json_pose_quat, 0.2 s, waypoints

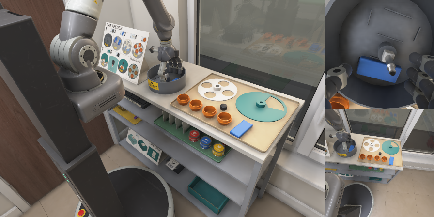R 526 21 72, 2 -2 -100, 98 18 2, 102, tips 0 -64 176, 30 61 178, 0 61 178, -30 62 178. Base. Camera -212 -649 649, 54 56 -63, 66 -75 -9
{"arm": {"position": [0.526, 0.021, 0.072], "rotation": [0.015, 0.640, 0.768, -0.001], "gripper": 0.102, "thumb": [0.000, -0.064, 0.176], "index": [0.030, 0.061, 0.178], "middle": [0.000, 0.061, 0.178], "ring": [-0.030, 0.062, 0.178]}, "base": [0.000, 0.000, 0.000]}

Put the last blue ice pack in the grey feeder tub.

{"arm": {"position": [0.523, 0.003, 0.109], "rotation": [0.014, 0.640, 0.768, -0.003], "gripper": 0.103, "middle": [0.000, 0.062, 0.178], "ring": [-0.030, 0.061, 0.178]}, "base": [0.000, 0.000, -0.001]}
